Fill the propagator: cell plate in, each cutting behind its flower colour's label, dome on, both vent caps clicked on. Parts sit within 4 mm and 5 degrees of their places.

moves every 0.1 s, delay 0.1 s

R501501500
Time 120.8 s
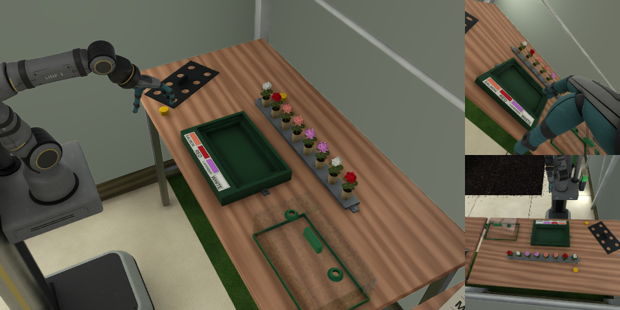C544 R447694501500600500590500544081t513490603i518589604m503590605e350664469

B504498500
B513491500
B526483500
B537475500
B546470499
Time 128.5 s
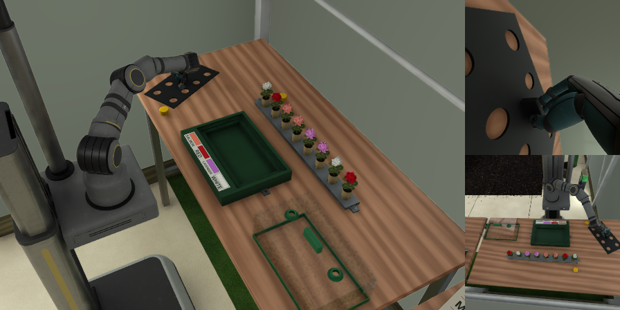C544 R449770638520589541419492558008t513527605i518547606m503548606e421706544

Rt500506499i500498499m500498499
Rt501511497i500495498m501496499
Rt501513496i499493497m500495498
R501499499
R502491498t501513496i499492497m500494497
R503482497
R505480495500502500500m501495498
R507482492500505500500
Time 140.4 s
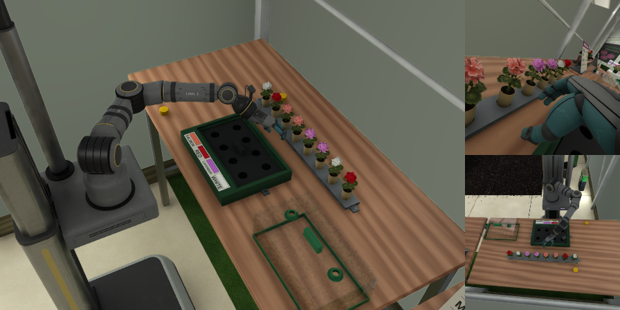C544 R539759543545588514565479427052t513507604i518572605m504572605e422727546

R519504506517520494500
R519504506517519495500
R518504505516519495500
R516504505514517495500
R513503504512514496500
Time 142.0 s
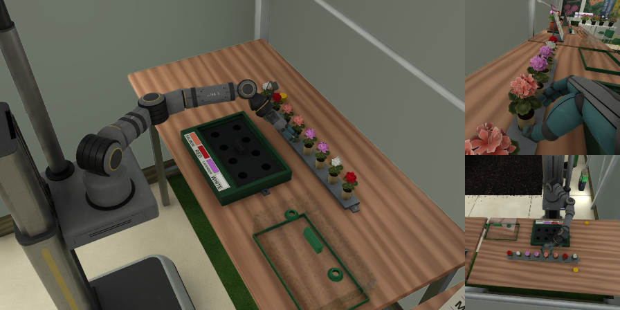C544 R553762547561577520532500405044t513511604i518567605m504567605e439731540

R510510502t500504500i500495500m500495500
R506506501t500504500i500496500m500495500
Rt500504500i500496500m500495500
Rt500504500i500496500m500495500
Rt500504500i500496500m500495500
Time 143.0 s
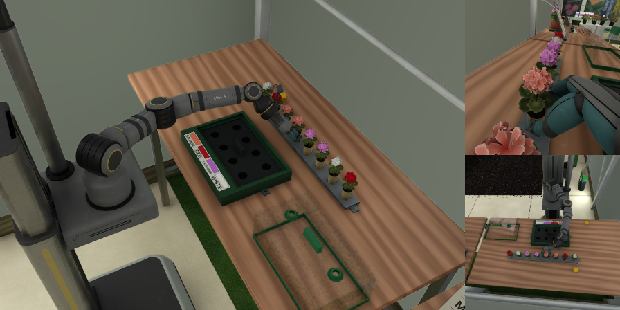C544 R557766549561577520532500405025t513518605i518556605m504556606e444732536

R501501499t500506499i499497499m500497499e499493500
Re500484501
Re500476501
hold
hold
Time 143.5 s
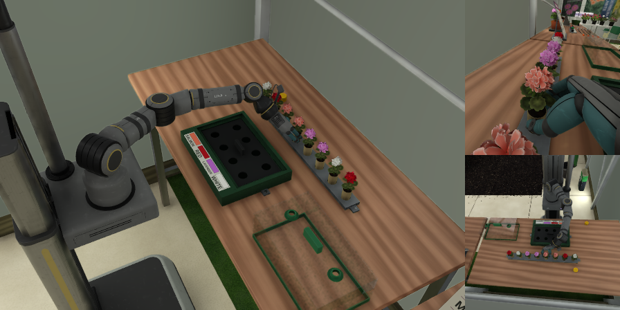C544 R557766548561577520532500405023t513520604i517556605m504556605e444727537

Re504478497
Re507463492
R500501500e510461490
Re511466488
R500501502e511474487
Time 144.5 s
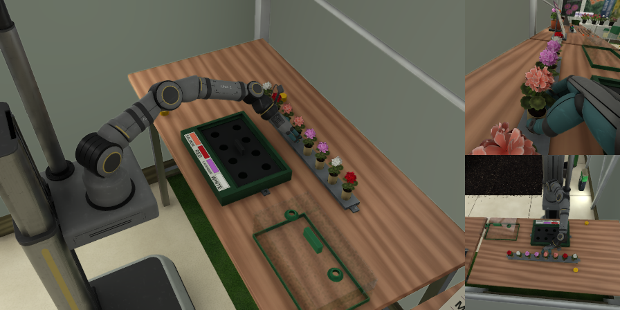C544 R557766548561577520531500405022t513520604i517555605m504555605e451711530

hold
hold
hold
hold
hold
R500491500
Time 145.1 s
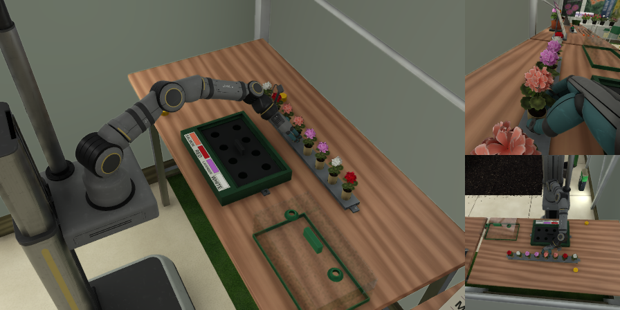C544 R557766549561577520532500405022t513521604i517555605m504555605e453709527

R499481500
R492475501
R483476503
R469479506
R456482509
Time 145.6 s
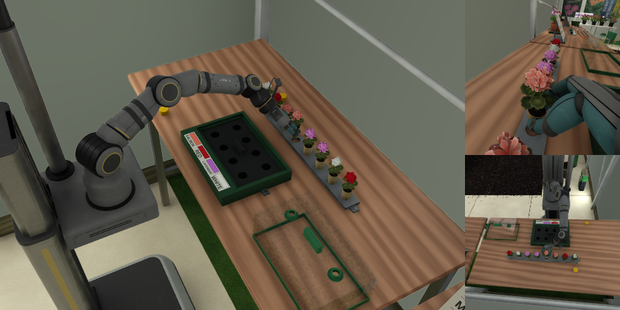C544 R554759549561577521532500405022t513521604i517555605m504555605e450704527

R444486511
R437488512500501500500
R433492513e455464500
R432494513
R432497513
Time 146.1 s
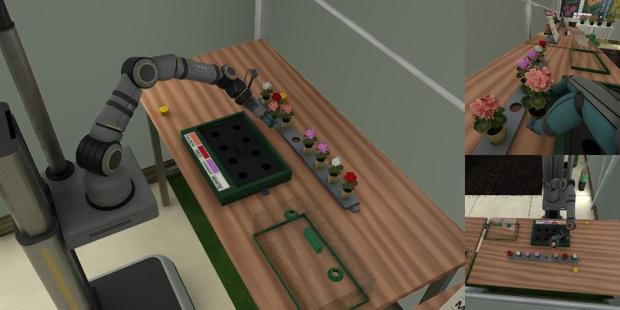C544 R532753554561576521532500405022t513521604i517555605m504555605e435689530

R433498513
R440501511
R449503509
R465509506
R479514504
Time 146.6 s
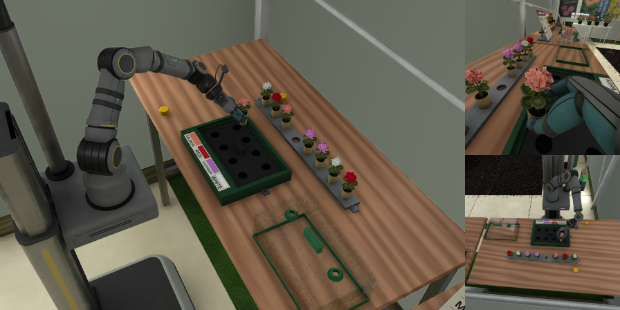C544 R507753559561576520531500405021t513521604i517555605m504555605e419680528

R490513502
hold
hold
R500503499
Rt499503499i501498500
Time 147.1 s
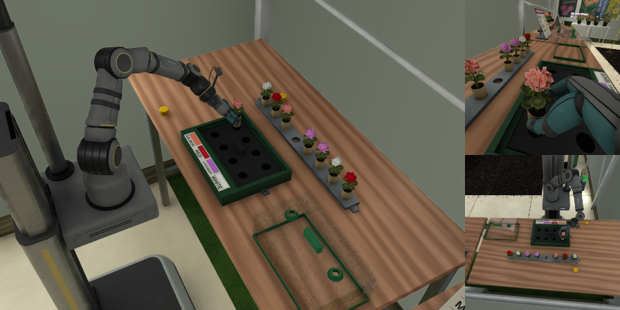C544 R505756560561577520531500405021t513521604i517555605m504555605e418681529

hold
hold
hold
R501504499
R501508499
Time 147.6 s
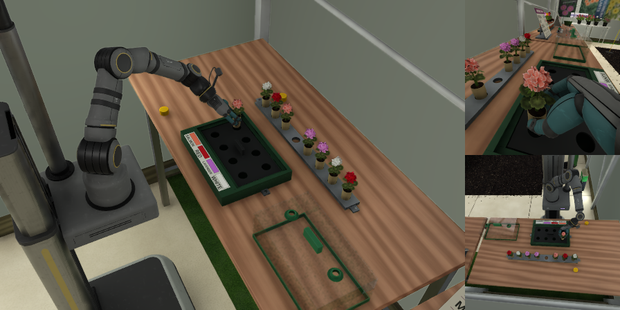C544 R505756560561577520531500405021t512521604i518555605m504555605e418681529

R501514499
R501518499
R501519499e497509509
R501517499e495509509
Rt501504500m500498500
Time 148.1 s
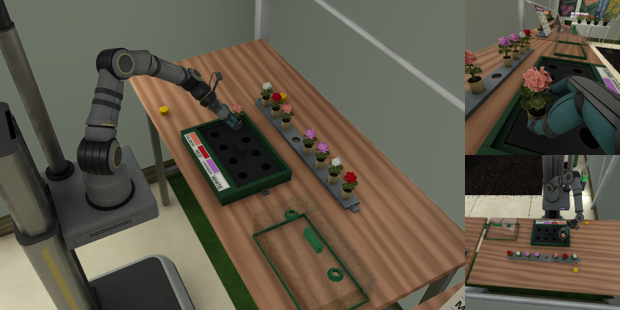C544 R505762560561577520531500405021t512521604i518555605m504555605e418684532

R500506499
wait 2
R501502499
hold
Rt500503500
R501501499t500501500i500499500m500499500
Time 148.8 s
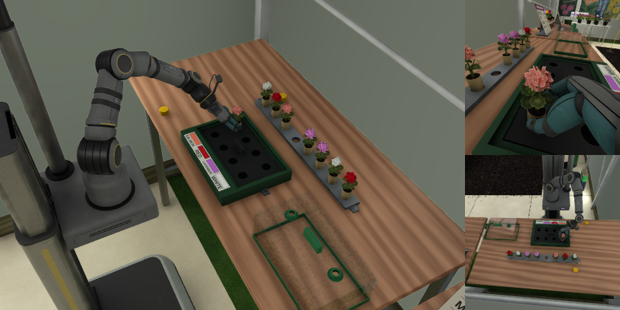C544 R505763560561577520531500405021t513521605i518555605m504555605e417685533

R501500500t500499500i500501500m500501500
Rt500499500i500502500m500502500e496500501
R500500500t500498500i500502500m500503500
R499499499t500497500i500503500m500503500
R497497498t500495500i500506500m500507500e492498499
R492492496t500490500i500511500m500511500e487494497
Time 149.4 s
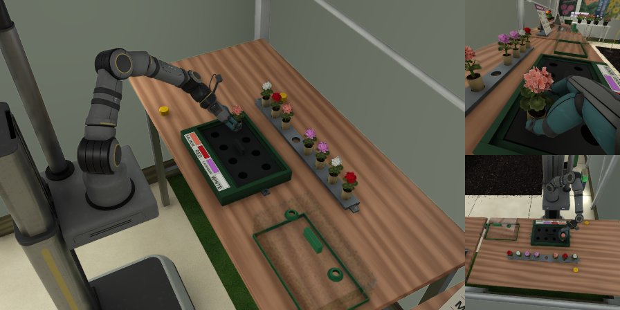C544 R504763560561577520531500405027t513518605i518558605m504558606e416685533

R487485494t500489500i500512500m500513500e480491494
R483472493t500492500e474484488
R483459493500499500500e476477479
R488447494500498500500i499502500m500501500
R496439494500497500500
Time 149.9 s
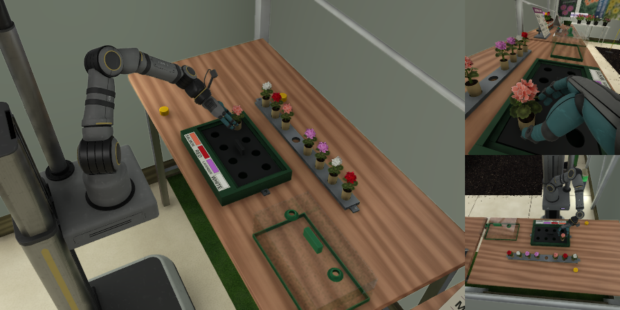C544 R500755558561577520532500405051t513507605i518571605m503572606e409681531

R508435488500497500500
R520436481500497500500
R533446470500496500500
R543459461500495500500
R551475453500495500500
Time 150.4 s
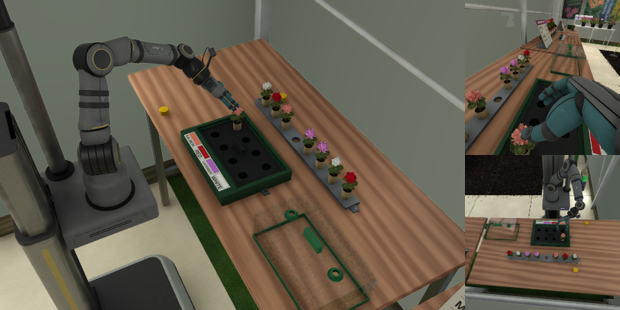C544 R502731553560577523536500407053t513506605i517572605m503572606e408670517

R555487449500495499500
R557495448500496499500
R558498447500496499500
R558500447500496500500
R558501447500496500500
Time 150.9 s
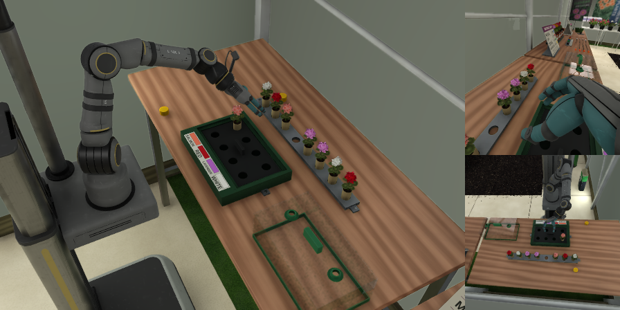C544 R525724533558577527542500409053t513506605i517572605m503572606e418668511

R558502447500496499500
R558504447500496499500
R558508447500496499500
R557514448500496500500
R556522449501496500500
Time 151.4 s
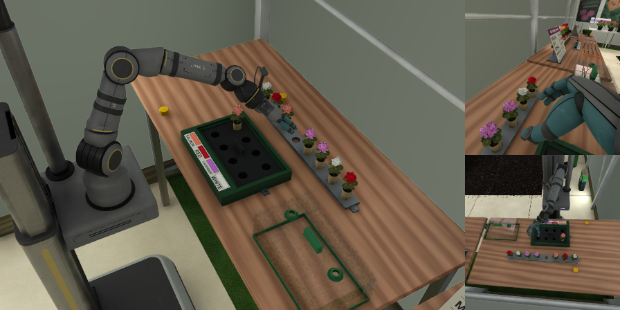C544 R547725513557577530547500412053t513506605i517572605m503572606e434671509

R554530451501496500500
R551539454501496499500
R547546457501496499500
R544552460500496499500
R542556462500496500500
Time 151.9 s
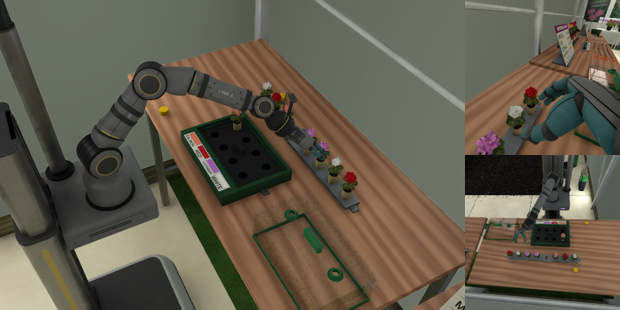C544 R565736496555577533551500414053t513506605i517572605m503572606e449679503

R539556465501496500500
R536553467501497500500
R529544473
R522534480501498499500
R513522488
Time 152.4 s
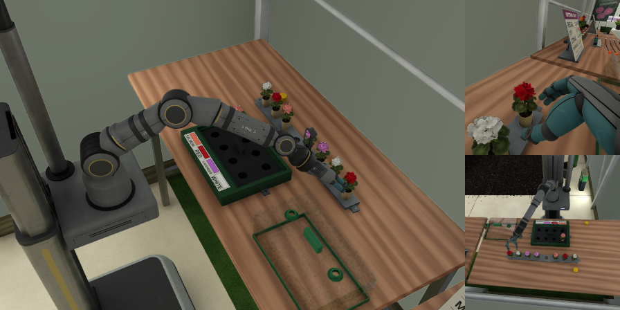C544 R581756482553577535555500417053t513506605i517572605m503572606e467698491

hold
hold
hold
hold
hold
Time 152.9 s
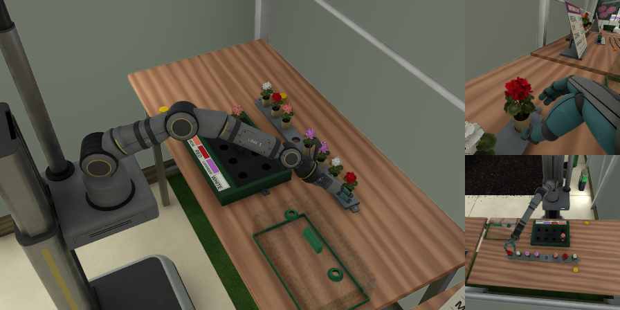C544 R583760479554576537556500417053t513506605i517572605m503572606e468701489

hold
hold
R500502501
hold
hold
R500501501
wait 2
R505506503t500503500i500495500m500495500
R510511506
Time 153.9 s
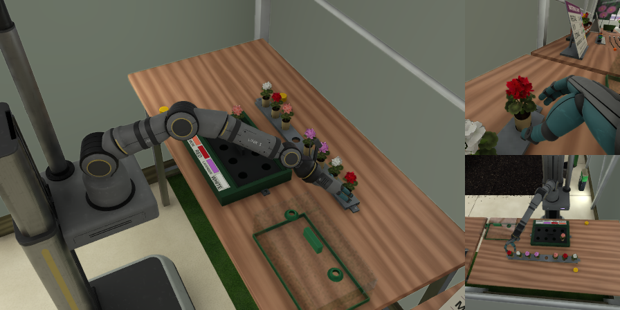C544 R583760480554576537556500417052t513507605i517571605m503571606e468701490

R514515508t500503500i500495500m500495500
R514516509t500503500i500495500m500494500
R512513508t500504500i500495500m500494500
R509510506i500495500m500494500
Rt500504500i500495500m500494500
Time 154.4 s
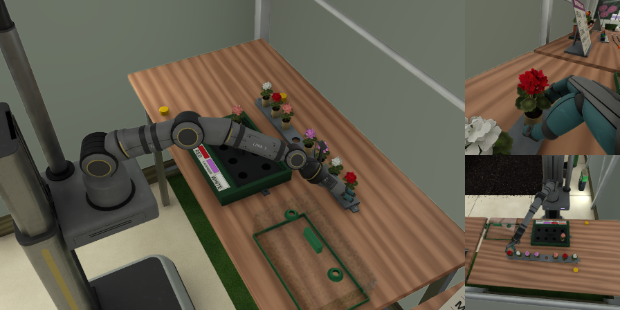C544 R588765483554576536556500417038t513511605i517563605m504562606e471709490

Rt500505500i500495500m500494500
R501502501500500500500t500505500i500495500m500494500
Rt500505500i500495500m500494500
Rt500506500i500495500m500494500
Rt500501499i500494500m500499499
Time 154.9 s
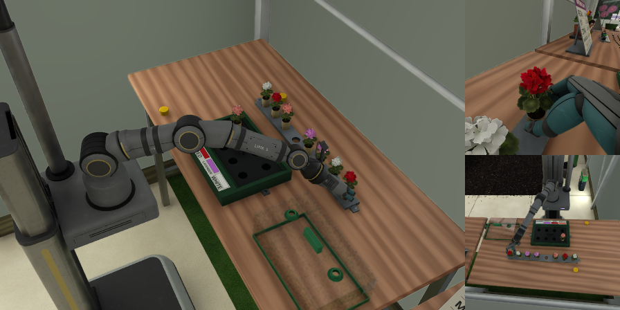C544 R589766483554576536556500417025t513517605i517555606m503554606e472712489

Rt500505499i500498499m500497498
Rt500507499i500498499
R500500500t500507499i500499499
R500490500t500506499
R499477501i500498499
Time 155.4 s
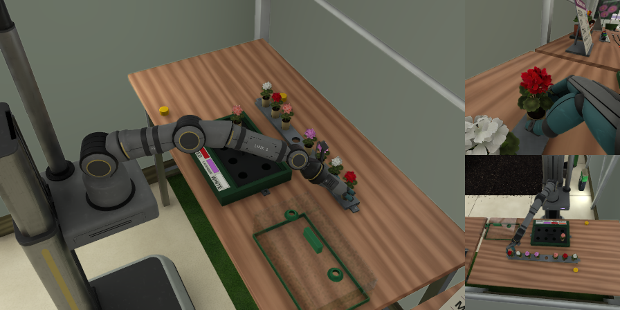C544 R589766484553576536556500417024t513518605i518554605m503554605e472713489

R493460504
R487447509
R480439515
R475436520
R467441525
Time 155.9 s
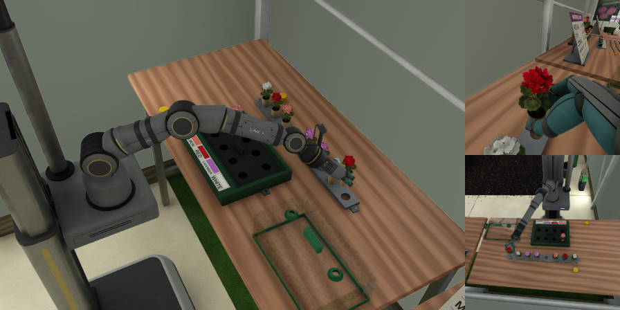C544 R585749486554576536556500417023t513519605i518554605m503554605e468701491

R459449531e460445517
R451464537
R445479541
R442497544
R441510545
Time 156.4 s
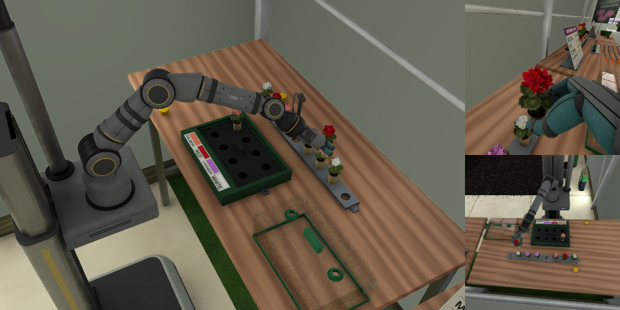C544 R566732501554576536556500417022t513519605i518554605m503554605e449678502

R442519545
R442523545
R442524544
R442525544
R442525544
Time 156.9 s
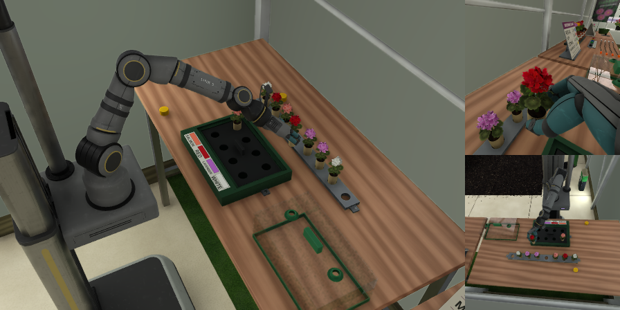C544 R544740519554576537556500417022t513519604i518554605m503553605e431674515

R442525544
R443524544
R443524544e454507520
R447523541
R452523537
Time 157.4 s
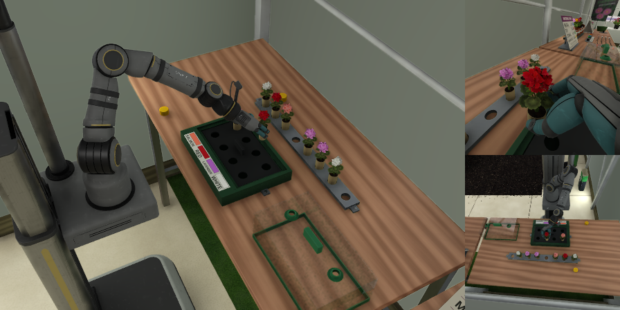C544 R524748535554576536556500417022t513519604i518554605m503553605e417676525

R465523526
R478523517
R490518507
R497512503
hold
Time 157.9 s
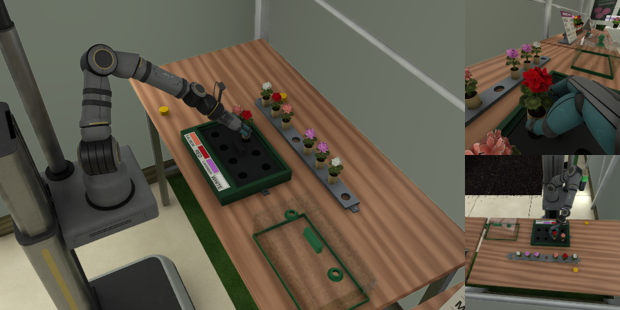C544 R513756543554576536556500417022t513519604i518554605m503553605e407681530

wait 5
R501501499
hold
hold
R501503497
R502507496
R502513496
